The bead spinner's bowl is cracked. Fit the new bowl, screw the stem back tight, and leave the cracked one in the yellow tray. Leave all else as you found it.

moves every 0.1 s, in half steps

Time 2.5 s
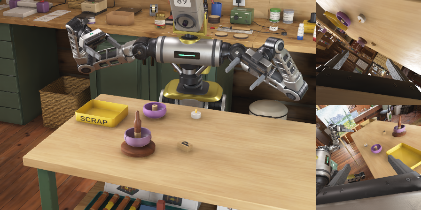C524 R451655734574538445436514424110e414691808 L578665679429546446570536438110e651697735

hold
R500498500 L500496500
R500488500e500488500 L500488500e500488500
R500476500e500476500 L500478500e500478500
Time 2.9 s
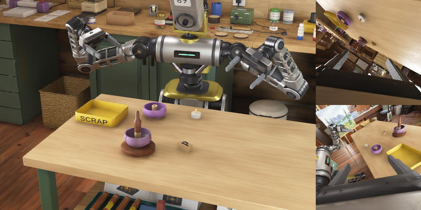C524 R451653734574538445436514424110e414690808 L578663679429546446570536438110e652696735

R500468500e500468500 L500468500e498468501
R500460500e500460500 L500460500e500460500
R500450500e498450499 L500450500e501450498
R500448500e498448499 L500448500e503446497
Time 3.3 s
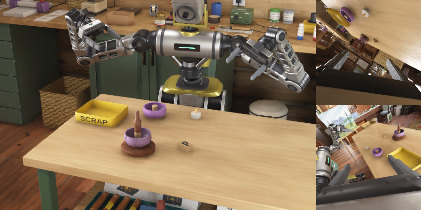C524 R451643734574538445436514424110e413681808 L578653679429546446570536438110e652687734

R500454500e498454501 L500454500e502452499
R500458500e500460500 L500458500e500458500
R500458500e500460500 L500458500e500460500
R500458500e500458500 L500458500e500458500
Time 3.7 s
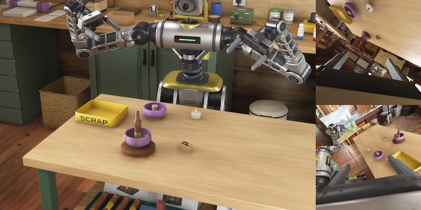C524 R451634734574538445436514424110e413672807 L578644679429546446570536438110e652677734

R500460500e500460500 L500460500e500460500
R500464500e500464500 L500462500e498464501
R500462500e500462500 L500460500e500462500
R500462500e500462500 L500462500e500462500
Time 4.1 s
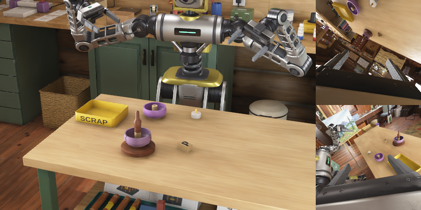C524 R451625734574538445436514424110e413663808 L578635679429546446570536438110e652669734

R500462500e500462500 L500464500e500464500
R500462500e500462500 L500462500e500462500
R500462500e500462500 L500460500e500460500
R500462500e500462500 L500462500e500462500
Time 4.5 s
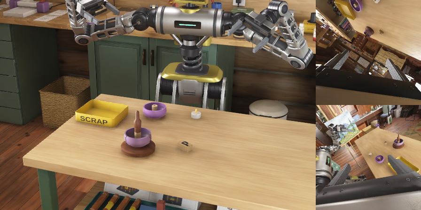C524 R451618734574538445436514424110e413655807 L578628679429546446570536438110e652660734

R500464500e500464500 L500464500e498464501
R500462500e500462500 L500462500e498462501
R500460500e500460500 L500460500e500460500
R500462500e500462500 L500462500e500462500
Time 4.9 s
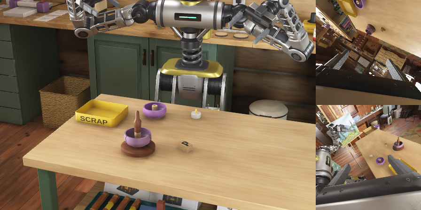C524 R451610734574538445436514424110e413646808 L578620679429546446570536438110e652652734

R500468500e502468501 L500468500e499468502
R500478500e504478501 L500478500e495480505
Re503488503
hold
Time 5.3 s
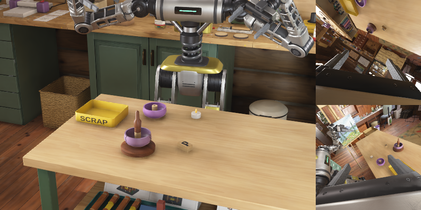C524 R451605734574538445437514424110e414641808 L578615679429546446570536438110e651647735

hold
hold
L500498500
R500498500
B501500498
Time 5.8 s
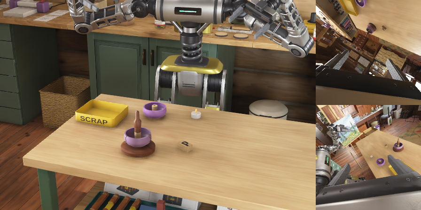C524 R451605734574538445436514424110e414641808 L578615679429546446570536438110e651647735

B503500495
B505500491
B507500488
B509500486
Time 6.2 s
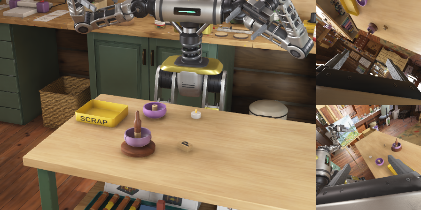C524 R449605734573538443434514426110e414641809 L574615676428546448568536436110e649647730

B509500485
B509500485
B508500487
B506500490
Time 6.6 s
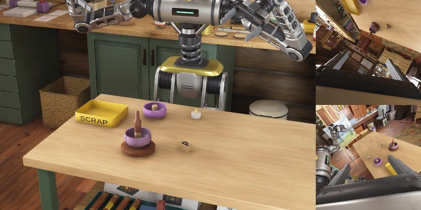C524 R445605734570538440431514429110e414641811 L568615671425546452565536433110e646647722

B504500493
hold
hold
hold
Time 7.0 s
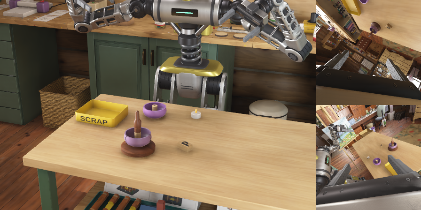C524 R445605735570538439431514429110e414641811 L567615670425546452565536433110e645647719

hold
hold
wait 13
R506522482
R513546463502500499493
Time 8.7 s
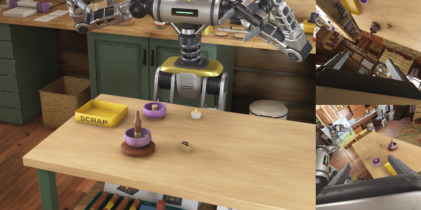C524 R446608732570538439431514429107e414642811 L567615670425546452565536433110e645647719

R520566445
R524576434501502498496
R524578429
R526578427501502498496
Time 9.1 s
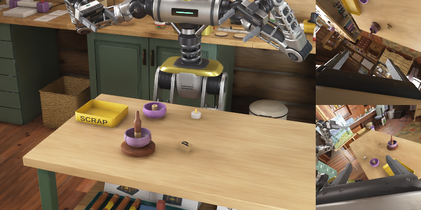C524 R451624718570538439431516430095e414643811 L567615670425546452565536433110e645647719

R527576424
R525572425502502499495e477438483
R520562435502504501500e479446477
R514552444501508502500e492496463
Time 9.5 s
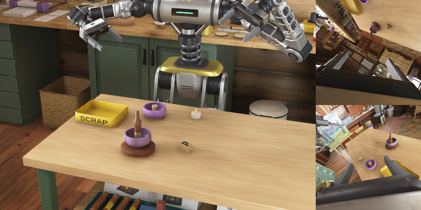C524 R456638703569539439430518431090e410633807 L567615670425546452565536433110e645647719

R513544447500508500495e502540454
R518550437502508501500e507556440
R525558423503510503495
R528562412502512506500
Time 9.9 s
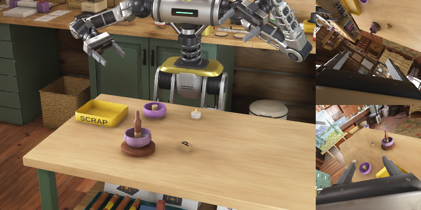C524 R461650688565541436425518436080e412644795 L567615670425546452565536433110e645647719

R528562410502514506500
R527558408502518508500
R528554405503520510500
R527550402501522510500
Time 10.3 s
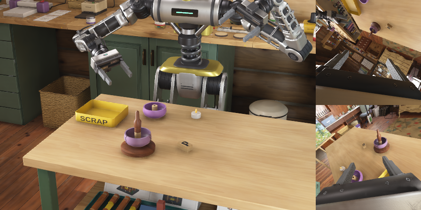C524 R467662668554545429417514446080e417654777 L567615670425546452565536433110e645647719

R527546400501522510500
R527540400503524510500
R528536397503524510500
R528530395501526510500
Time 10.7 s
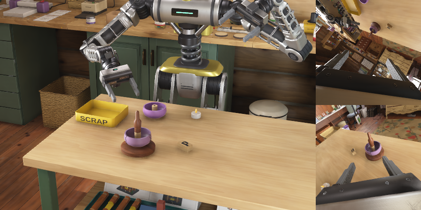C524 R473671646538550422409508460080e428659759 L567615670425546452565536433110e645647719

R528526395501526512500
R527518402501524510500
R525512408500522508500
R520506426502516506500
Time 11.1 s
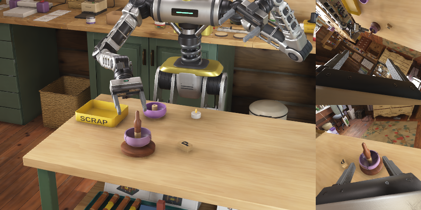C524 R479675626522552418403502475080e444659741 L567615670425546452565536433110e645647719

R513502447501512504500
R504500470501508502500
R501500487
hold
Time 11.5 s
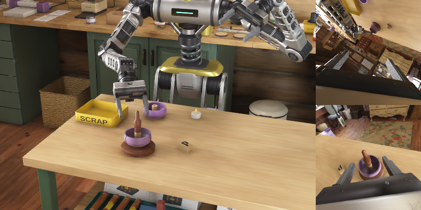C524 R480675620518553417402500479080e451656735 L567615670425546452565536433110e645647719

hold
R508512485500500500486
R515526469500500500474
R517530462
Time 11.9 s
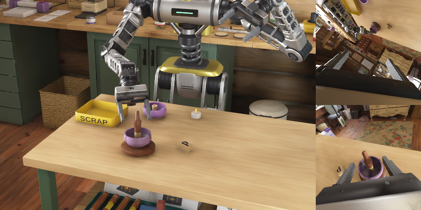C524 R482679616518553417402500479080e454655732 L567615670425546452565536433110e645647719

R513526463500502500466
R508522469
R505518474
R502510485
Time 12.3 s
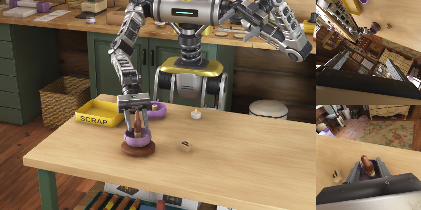C524 R484683610518553417402501480046e462651727 L567615670425546452565536433110e645647719

hold
R500500500
R500502500500500500460
R500502500500500500460
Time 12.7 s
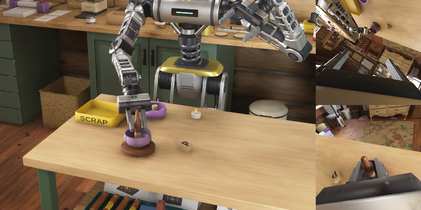C524 R484683609518553417402500480025e463651726 L567615670425546452565536433110e645647719

R500500500500500500466
hold
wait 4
R502484501501498502500
R508468508500494500500
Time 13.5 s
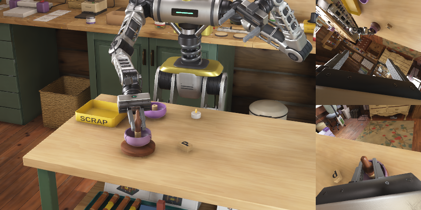C524 R485682610518554418402500479025e463650726 L567615670425546452565536433110e645647719

R524466520498486501500
R541480539498476501500
R553494550500468500500
R556496555500466500500
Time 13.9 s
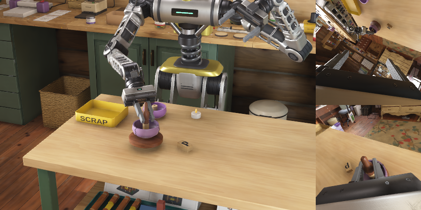C524 R494678618533553422408500461025e457653730 L567615670425546452565536433110e645647719

R559496559500464500500
R561496558499462498500
R561498558499462498500
R557498559500464500500
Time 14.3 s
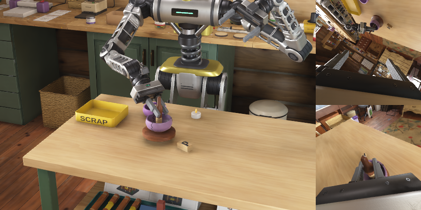C524 R506678631553553434422500438025e453657734 L567615670425546452565536433110e645647719

R552498554500468500500
R543498544500474500500
R529508530500482500500
R517518516500488500500
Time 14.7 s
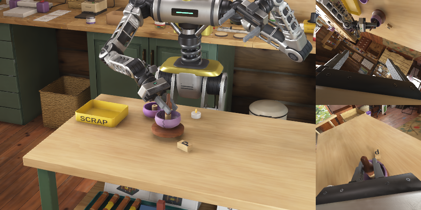C524 R514680639563553444433500426025e452659736 L567615670425546452565536433110e645647719

R508522506
R502518501
R499510502
hold
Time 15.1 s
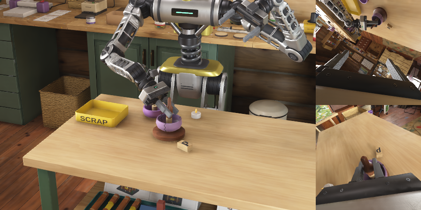C524 R515683640564553444434500425025e453660737 L567615670425546452565536433110e645647719

hold
R500500500500500500500
R500502500500500500540 L498502499497502497493
R500502500500500500540 L484512494487512481500
R500502500500500500531 L469522485474524464487
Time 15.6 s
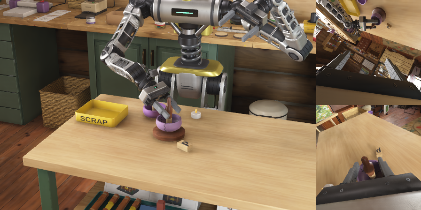C524 R515683640564553444434500425065e453661737 L565616669426548453564529429103e645645719

L457534478464536450500e490458461
R498502501500500500523 L450540474457546441487e463472440
R489496507 L445544471456556435500e440486425
R480488518500500500516 L443548472458562435488
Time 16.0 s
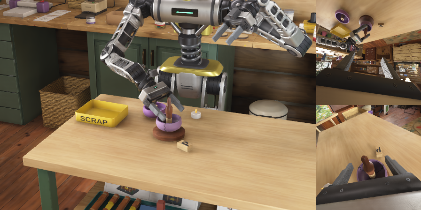C524 R515683640564553444434500425093e452661737 L556623665434562458545488412077e638639707

R471486524 L439550473460568436500
R467492530499500498500 L439550473463574438490
R463502531497500497500 L441552472465578439500
R463514533495500495500 L441552472468580442500
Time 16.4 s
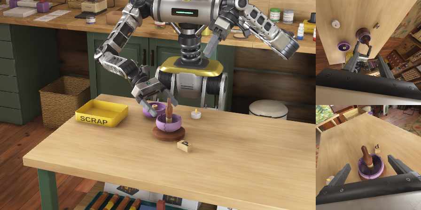C524 R507681646564551443434500425109e445662744 L542635658451582470473453416055e621636693

R463518533494500493500 L443552472473584447500
R463520533496498493500e481524544 L443552472480586447500
R470520527497498495500 L443554472483590451500
R477516521497500497500 L441554474488592456500
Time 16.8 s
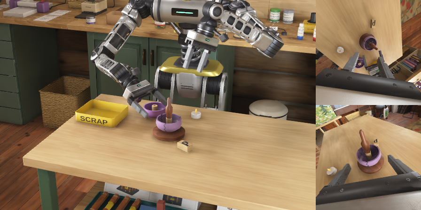C524 R500686653567547442434500424109e440667753 L529647652470593481415465462055e604631686

R487508512 L443556474493594458500
L443556472498594461500
L445552473502590468500
L451548478505582474500
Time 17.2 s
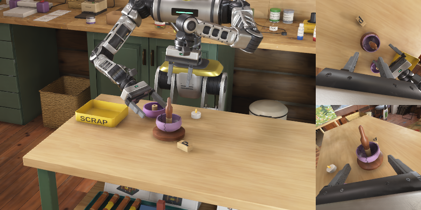C524 R498687654567546441434500425109e439668755 L517659646490599494404492528055e583626683

L462538483507566480500
L472528487507546486500
L483514492503526495500
L493506498500510500500
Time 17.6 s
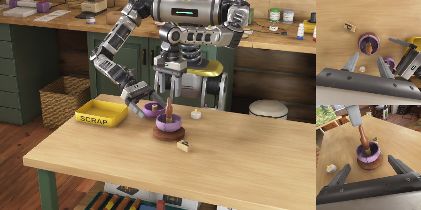C524 R498687654567546441434500425109e439668755 L511665644500600500419500559055e568622685

R500500500
hold
R499500498
R511510489 L500508500500504500500
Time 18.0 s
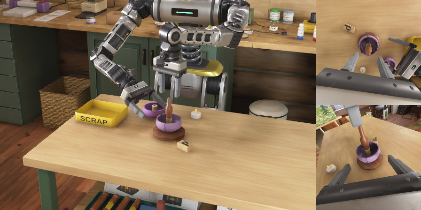C524 R498687654567546441434500425109e439668755 L510665643500600500421500561055e568622685

R529522476500500500495 L499520498500510500500
R541532466 L499532498500514500500
R543534461 L498538499500514500495
R537532467 L498540499500510500500
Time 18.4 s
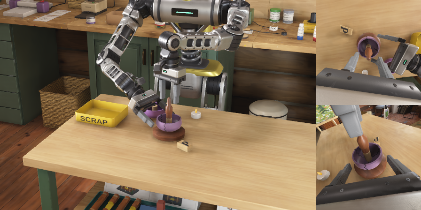C524 R507693647567546442434500425104e447669749 L510672643500600500427500569050e568625686

R525528477500500500487 L498542501500506500493
R513522488 L500542500
R505514497 L500540500
R500514500 L500536500
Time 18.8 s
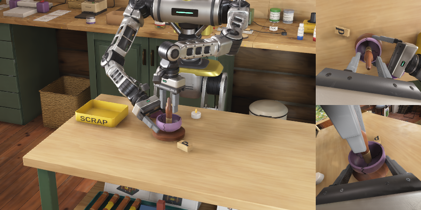C524 R509697644567545442434500424091e452669746 L510681643500600500428500570046e568629686

R498520501 L498528501
R497522503 L500516500
L500506500500500500497
L499502498
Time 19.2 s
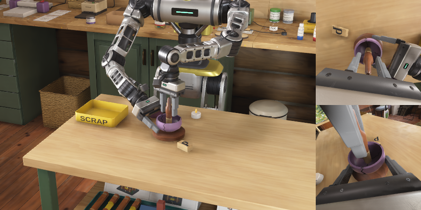C524 R509697644568544441434500425091e453670746 L510684643500600500428500570043e568631686

R499522504503500503500 L499502498500500500460
L499500498500500500460
L498500501500500500490
R497522503 L498500499500500500490
L499500498502500499490
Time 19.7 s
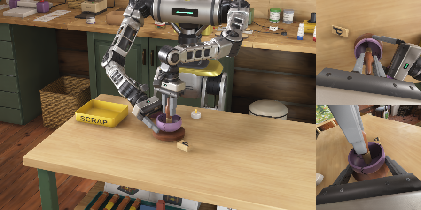C524 R509697644568543440434500425091e453670746 L510684643500600500428500570025e568631686

hold
L498500499500500500500
hold
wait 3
L498500499500450500500e499510504
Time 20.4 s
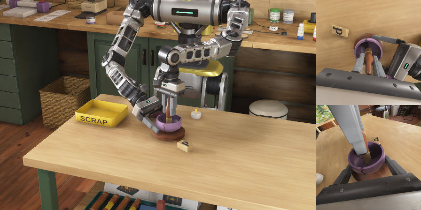C524 R509697644568543440434500425091e453670746 L510684643500600500426500567025e568631687

L498500499500400500500
L499500498500378500500
L499500498500378500500
L499500498500378500500
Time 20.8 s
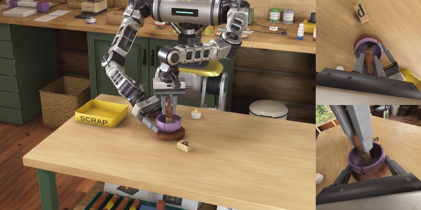C524 R509697644568543440434500425091e453670746 L510684643500600500401500486025e567633687

L499500498500378500500
L499500498500378500500
L499500498500380500500e495512503
L502500499500380500500
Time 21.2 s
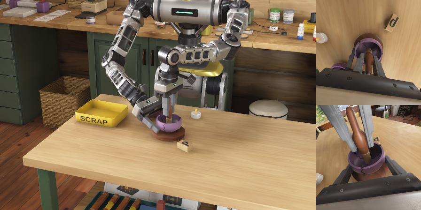C524 R509697644568543440434500425091e453670746 L510684643500600500450500414025e566635688

L502500499500378500500
L502500499500378500500
L502500499500380500500
L502500499500380500500
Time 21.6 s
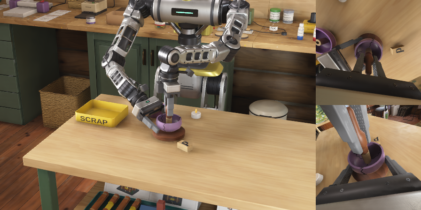C524 R509697644568543440434500425091e453670746 L510684643500600500536500407025e566636688

L500500500500378500500e493512504
L501500502500378500500
L501500502500380500500
L501500502500380500500
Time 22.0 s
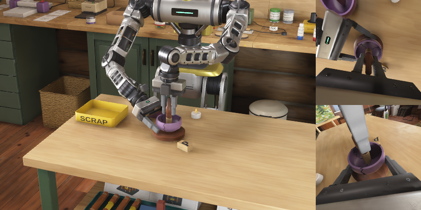C524 R509697644568543440434500425091e453670746 L510684643500600500596500471025e565638689

L501500502500378500500
L501500502502378499500e489512507
L499500502502380499500
L499500502500380500500
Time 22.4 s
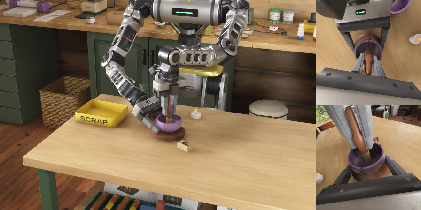C524 R509697644568543440434500425091e453670746 L510684643500600500588500548025e563641690

L499500502500380500500e498500499
L499500502500380500500
L498500501500380500500e500498500
L498500501500380500500
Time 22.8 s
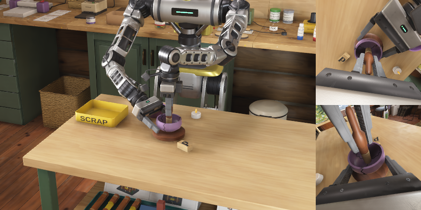C524 R509697644568543440434500425091e453670746 L510684643500600500507500600025e563641691

L498500501500388500500
L498500501500428500500
hold
L498500501500496500500
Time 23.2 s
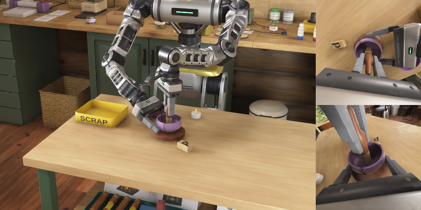C524 R509697644568543440434500425091e453670746 L510684643500600500464500593025e563642691

hold
hold
L498500499500502500519
hold
hold
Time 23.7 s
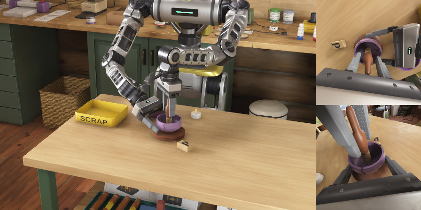C524 R509697644568543440434500425091e453670746 L510683643500600500465500594044e562642691

hold
L499502498500508500500
L500502500502550499500
L502502499502594499500
